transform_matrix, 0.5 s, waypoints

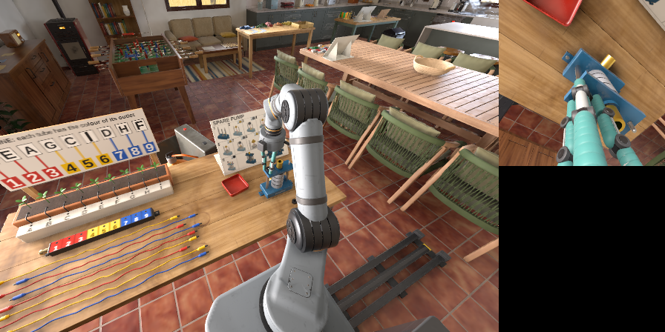R 539 -221 175, 0 0 -100, 99 -17 0, 26. Camera 13 133 807, 64 -31 -70, -44 -90 0
matrix: 0.165 0.986 0.001 0.539 0.986 -0.165 0.001 -0.221 0.002 0.000 -1.000 0.175; gripper: 0.026

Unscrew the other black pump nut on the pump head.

matrix: -0.362 0.932 0.000 0.539 0.932 0.362 0.002 -0.221 0.002 0.001 -1.000 0.175; gripper: 0.041
